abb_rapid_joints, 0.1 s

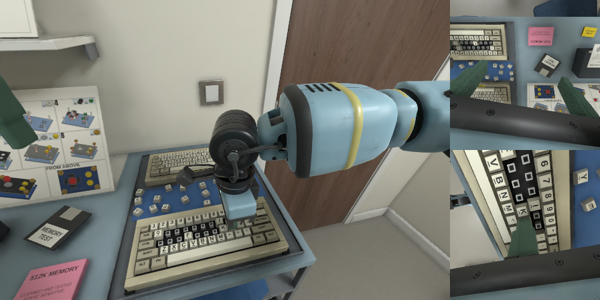R joints 137 16 -104 105 -72 78 -18, 427 -15 55, 0 0 -100, 97 23 0, 0. L joints 163 52 -90 108 132 -115 65, 352 262 314, 0 0 -100, 0 100 0, 110. Torso joints 412. Camera 199 0 401, 82 0 -57, 0 -100 0
T_ROB_R: MoveAbsJ [136.8,15.6,-103.5,104.8,-72.4,78.1,-18.0], vmax, fine, tool0;
T_ROB_R: g_MoveTo 0.0;
T_ROB_L: MoveAbsJ [163.1,52.5,-89.8,107.7,131.5,-114.8,64.9], vmax, fine, tool0;
T_ROB_L: g_MoveTo 110.0;
Set_torso [411.7];

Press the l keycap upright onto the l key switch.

T_ROB_R: MoveAbsJ [136.1,15.5,-104.1,104.9,-73.2,77.5,-17.8], vmax, fine, tool0;
T_ROB_L: MoveAbsJ [163.1,52.4,-89.8,107.6,131.5,-114.8,64.9], vmax, fine, tool0;
